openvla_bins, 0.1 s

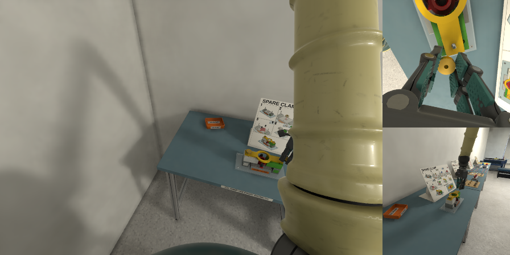R 458 146 725, 0 77 64, 77 -41 49, 24. Base. Camera 698, 0 -78 -63

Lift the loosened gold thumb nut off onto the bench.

132 137 125 127 159 154 45 128 128 128
